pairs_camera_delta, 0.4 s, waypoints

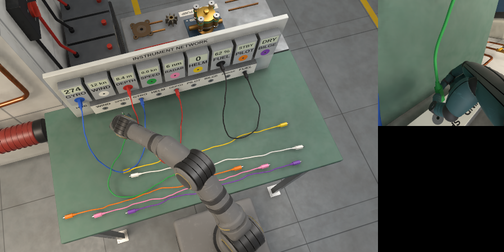R -254 -34 1217, 16 -48 86, -83 41 39, 4, tips 15 26 91, 15 48 92, 5 38 53. Base. Camera 1181, -1 -37 -93

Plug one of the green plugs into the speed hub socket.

position x=+4 y=-11 z=+2 rotation rx=-2.6 ry=+1.0 rz=-0.4 grip=-4 thumb thumb_x=+0 thumb_y=+8 thumb_z=-4 index index_x=+1 index_y=-6 index_z=-3 middle middle_x=+0 middle_y=+0 middle_z=+0 | base forward=+1 left=+1 turn_left=+0.0
